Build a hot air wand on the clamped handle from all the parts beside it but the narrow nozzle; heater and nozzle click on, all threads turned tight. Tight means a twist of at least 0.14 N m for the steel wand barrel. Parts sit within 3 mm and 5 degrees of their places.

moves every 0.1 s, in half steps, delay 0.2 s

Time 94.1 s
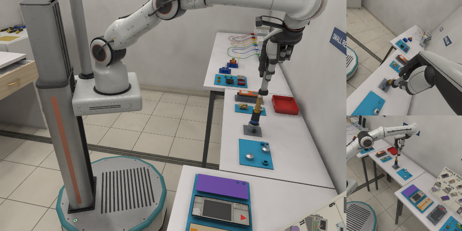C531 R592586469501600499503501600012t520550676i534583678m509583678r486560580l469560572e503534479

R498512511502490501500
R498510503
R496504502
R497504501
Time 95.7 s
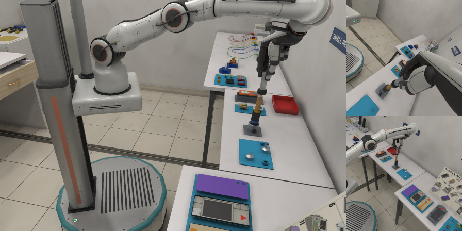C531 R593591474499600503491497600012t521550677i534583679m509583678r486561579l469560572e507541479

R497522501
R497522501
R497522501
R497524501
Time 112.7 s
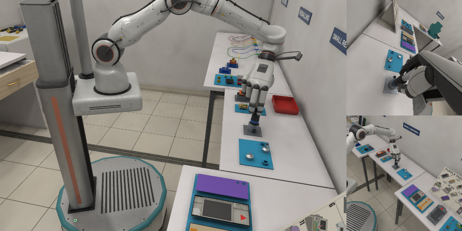C531 R593629475500600500454500411033t522539676i535593679m508594679r485561580l469559572e505527509

R497496501500414500500i500502500r500500506l501499505
R496496500501410498500r500500504l501500503
R496498500499410497500r500500503l501500502
R496498500499412497500i500499500r500500503l500500502
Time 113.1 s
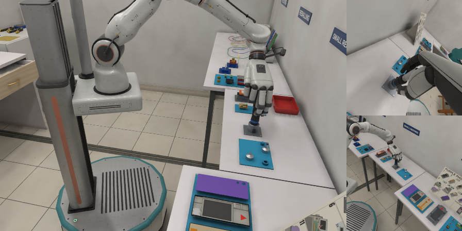C531 R593628475499600500511500401045t522534676i534600678m508600678r486558588l469556580e491513508

R494498501501420498500r500500503l500500502
R496498500501426498500r500500503l500500503
R497498498501438498500
R497496498501462498500r500499502
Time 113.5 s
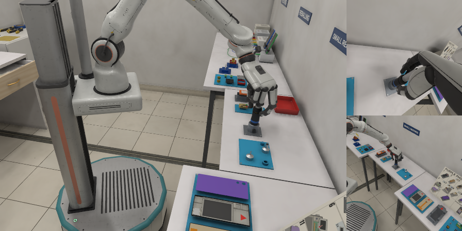C531 R592629475499600500569501428045t522533676i534600678m508600678r486558592l469556582e480505504

R498496496501474498500l501499501
R497498498501478498500
R498498496501480498500
R498498499501480498500
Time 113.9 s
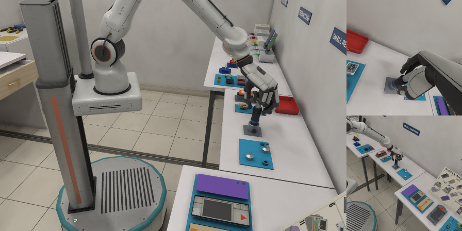C531 R592628475499600500588501452045t522533676i534599678m508600678r486557594l470555585e478504502

R498498499500480500500
R497498498500480500500
R497498498500478500500
R497498498500478500500
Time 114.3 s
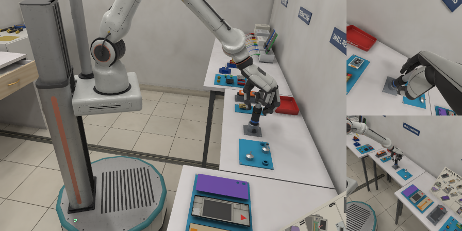C531 R592629475499600500594501466045t522533676i534599678m508600678r486557594l470555585e477504500

R498498499500480500500
R498498499501478498500
R498498499501478498500
R498500499500478500500
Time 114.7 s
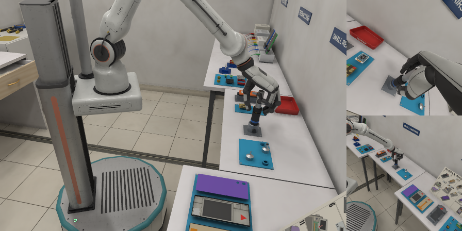C531 R592628474499600499598500482045t522533676i534599678m508600678r486557594l470555585e477504498

R497500501500476500500
R497498501500476500500
R498496499500476500500
R497498501502478501500
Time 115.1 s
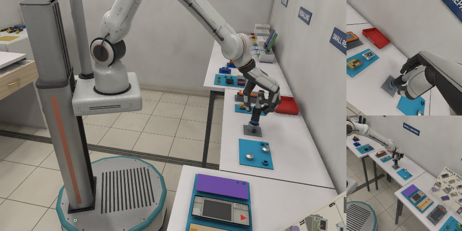C531 R592629474500600499600500500045t522533676i534599678m508600678r486557594l470555585e478505495

R498500499502478501500
R498498499501464498500
R497500501500446500500
R498498499500438500500
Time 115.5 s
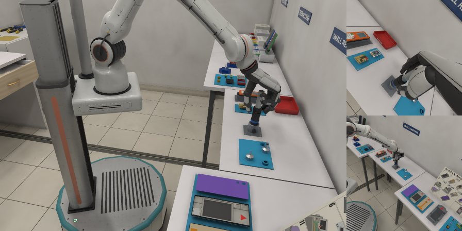C531 R592629474500600499598501519045t522533676i534599678m508600678r486557594l470555585e480507492

R498500499502430501500
R498500499502420501500
R498500499501410503500
R498500499501412503500
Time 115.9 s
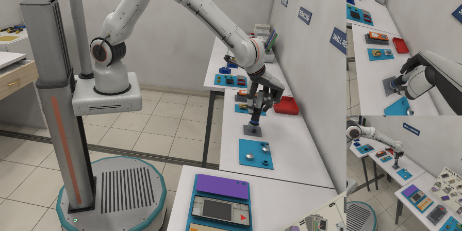C531 R592628474501600499576500564045t522533676i534599678m508600678r486557594l470555585e489515485

R498500499501414503500
R497502501501420506500
R497502501500432504500
R497502501500450504500
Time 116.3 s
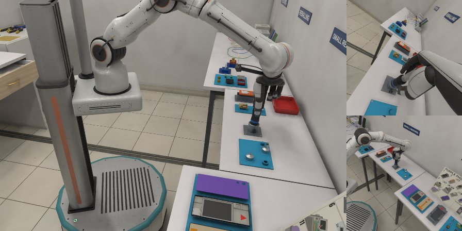C531 R593628474502600500519500598045t522533676i534599678m508600678r486557594l470555585e502532480

R497500501500466504500
R497502501500482504500
R497502501498494503500
hold
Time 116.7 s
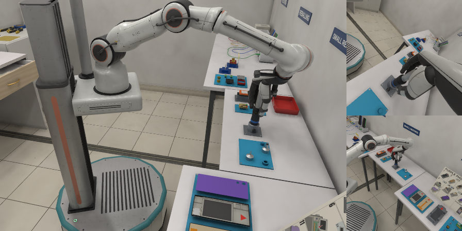C531 R593628474501600501485500599045t522533676i534599678m508600678r486557594l470555585e509543479

hold
Ri500499500m501499500
Rt500504500i500496500m501496500
Ri500496500m500496500
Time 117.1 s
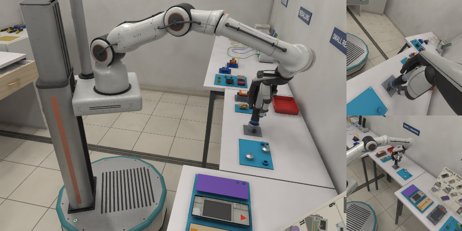C531 R593629474500600500484500599045t522533676i534599678m509600678r486557594l470555585e509544480

Ri500496500m500495500
Rt499503500i500496500m500496500
Rt499503500i500496500m500496500
Rt500503500i500495500m500495500
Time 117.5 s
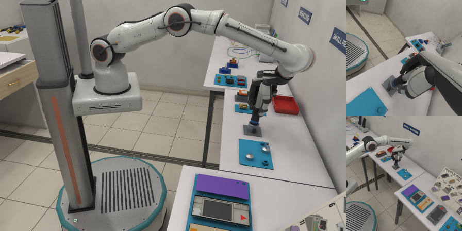C531 R593629474500600500484500599035t522538676i534594678m509594678r486557594l470555585e509544480

Rt500503500i500495500m500496500
Rt500499500i500501500m500501500
Rt501506499i499497499m500498499r500500498l500501499
Rt501514496i498493497m499494497r500500496l501500496
Rt502522494i498488497m499489496r500500496l501501496
Rt502520494r500500496l501501496
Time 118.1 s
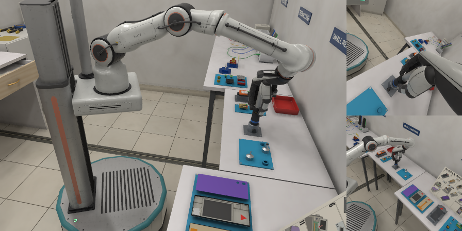C531 R593629474500600500484500599029t521541676i534591678m509591678r486557593l470556584e509544480

R497496501500508500500r500500496l501501496
R496496500500520500500r500500496
R496496500501538498500r500501496l500501497
R496496500499556497500r500501496l500501497
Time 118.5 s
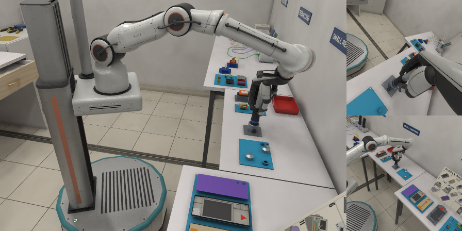C531 R593629474499600500488500599027t521542676i534590678m508590677r486557588l470557579e508541480

R496496500499572497500
R496496500499584497500t502519495r499501496l500501497
R496496500499590497500
R496494500500594496500
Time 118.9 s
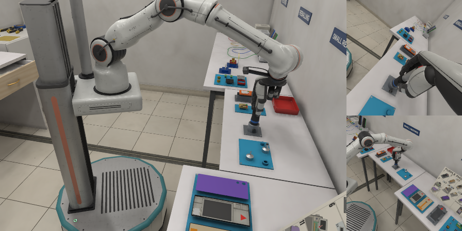C531 R593629474499600500533501594027t521542676i534590678m508590677r486557583l470558575e497525481

R496494500499590494500r500502498l500501499
R494494501498586496500
R494494501498578496500
R497494501498558496500r499502499
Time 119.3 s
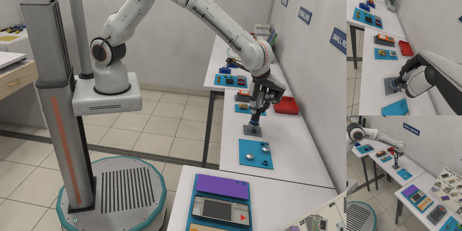C531 R592629474499600501586501551027t521542676i534590678m508590677r486559580l469559573e484511489

R497494501497538498500
R497494501498532499500
R497494501498530499500
R497494501498530499500
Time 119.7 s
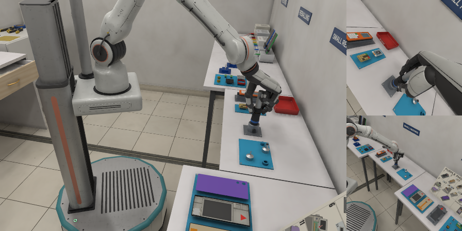C531 R592629474500600501599500512027t520542676i534591678m508590678r485561579l469560572e479506494

R497494501498530499500
R497494501498526499500
R497494501498522499500
R499494502500522500500
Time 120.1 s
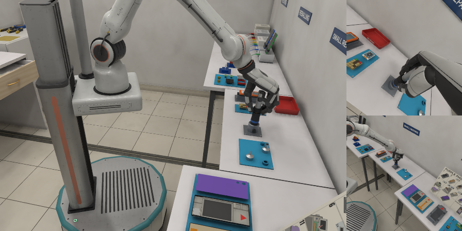C531 R592629474500600500599500489027t520542676i534591678m508590678r485561579l469560572e477505497

R498494503500522500500
R499494502500522500500
R499494502500522500500
R498494503500520500500
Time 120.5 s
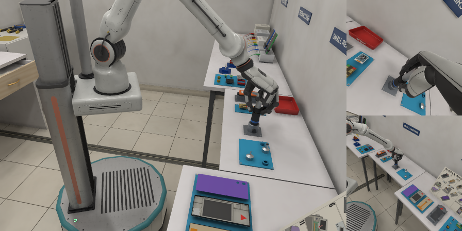C531 R592629474500600500596500473027t520543676i534590678m508590678r485561579l469560572e477504499

R498494503500522500500
R498494503499522502500
R498494503499528502500
R498496503500540500500t505519495i498488496m500489496
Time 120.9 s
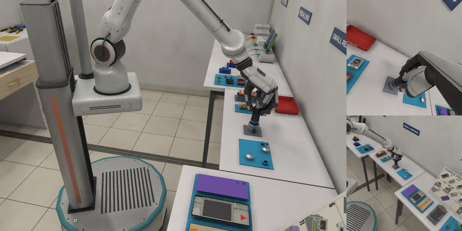C531 R592629474500600501590500457027t519543676i534590678m508591678r485561579l469560572e478504501

R498494503500546500500
R498494503500548500500
R498496503500558500500
R500494504499578502500
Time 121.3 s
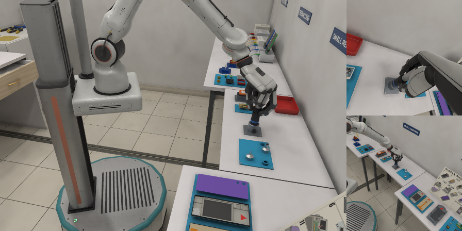C531 R592629474500600501574500433027t520543676i534590678m508591678r485561579l469560572e480505504

R500496504499590502500
R500496504499594502500
R498494503501594503500
R499496502501592503500
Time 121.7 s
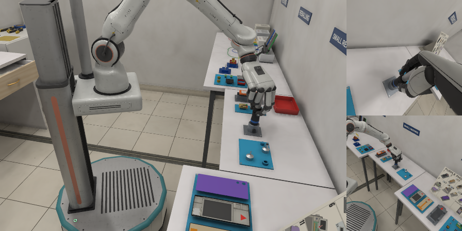C531 R592629474501600500524500403027t520542676i534590678m508590678r485561579l469560572e491513508

R499496502502586501500
R498496503502574501500
R498496503502556501500
R498496503502528501500
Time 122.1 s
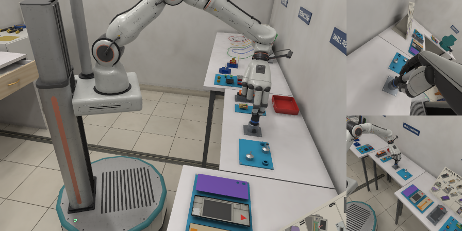C531 R592629474501600499459500409027t521542676i534590678m508590678r485561579l469560572e506528508

R498496503502508501500
hold
hold
Rt503514496i498492497m500493497
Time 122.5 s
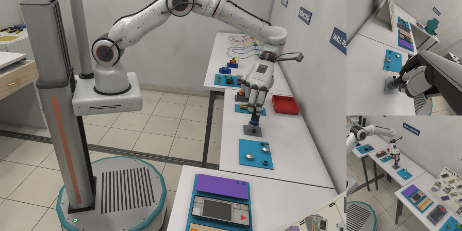C531 R592629474501600499442499418027t521542676i534590678m508590678r485561579l469560572e509532508

R498496503502498501500t501504499i500498499m500498499
R498496503502496501500t500499500i500501500m500501500
R496494502502496501500t500498500i500501500m500501500
R497496501500490500500t500498500i500501500m500501500
R497498501500480500500t500498500i500501500m500502500
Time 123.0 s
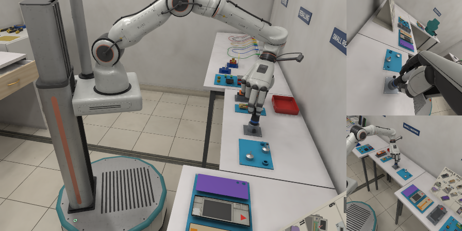C531 R592629475500600500444500417030t521541676i534592678m508592678r485561579l469560572e508532508

R496500502500460500500t500494500i500506500m500507500r500499502l500499502
R497498501500442500500i499508500m500508500r500498506l501497504
R497496501500426500500i499506500m500505500r500498505l501497508
R497496501500414500500i500502500r500498509l501499505
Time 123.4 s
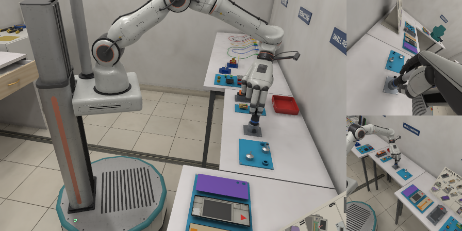C531 R592629475500600500465500406039t521536676i534596678m508597678r485560581l468559574e502524509

R494496501499410497500t501499500i500499500l500500504
R494498501499410497500r500499507l501500502
R496498500501412498500r500500503l501500502
R496498500501420498500r500500502l501500502
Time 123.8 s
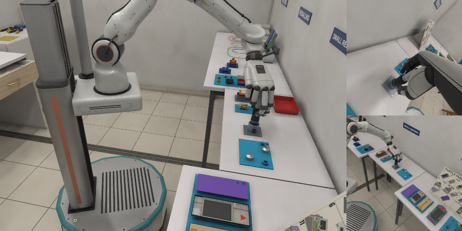C531 R592629475499600500529500404045t521534676i534600678m508600678r486557590l469557581e487510507

R494496498499426497500r500500501l500500502
R497496498499440497500
R498496496501462498500l501499501
R498498496501474498500l501499501
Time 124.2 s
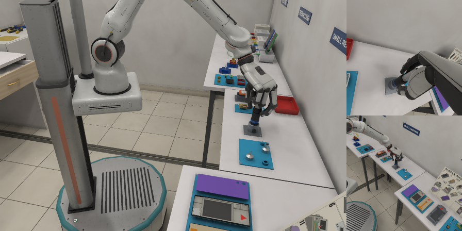C531 R592629475499600499578500437045t521533676i534599678m508600678r486557593l469556583e479505503

R497500498501478498500
R497498498500480500500
R498496499500480500500
R498496499501480498500
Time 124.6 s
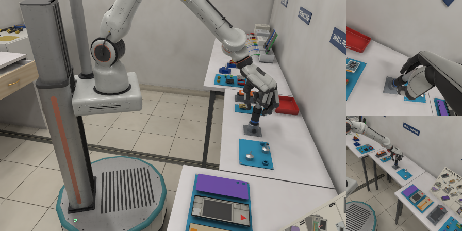C531 R592629474500600500589500455045t521533676i534599678m508600678r486557594l470556584e478504501

R497498498501480498500
R497498498500480500500
R498498499500480500500
R498500499500478500500
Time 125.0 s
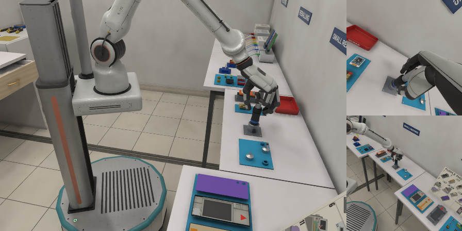C531 R592629474500600500595500470045t521533676i534599678m508600678r486557594l470556584e477504499

R498500499500478500500
R498498499500478500500
R497498501502478501500
R497498501502476501500
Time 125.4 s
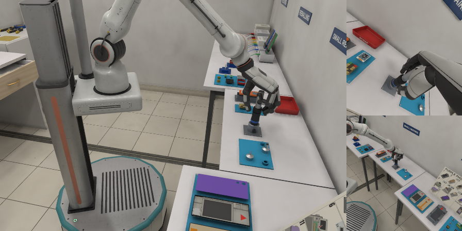C531 R592629474500600499599500486045t521533676i534599678m508600678r486557594l470556584e477505497

R498498499501476498500
R498498499501478498500
R497498501500478500500
R498498499500476500500
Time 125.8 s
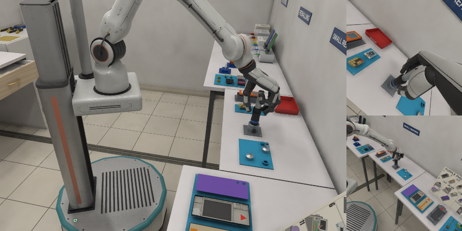C531 R592629474500600500600500504045t521533676i534599678m508600678r486557594l470556584e479506495

R498498499500466500500
R497500501502450501500
R498498499502438501500
R499500497500430500500
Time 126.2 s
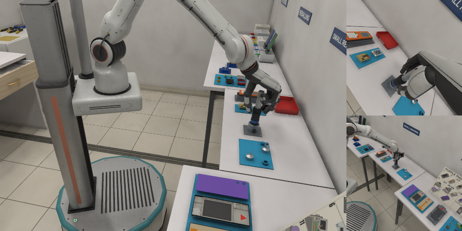C531 R592629474500600499596500527045t521533676i534599678m508600678r486557594l470556584e482508491

R498500499500420500500
R497500501501412503500
R498500499502412504500
R498502499502414504500
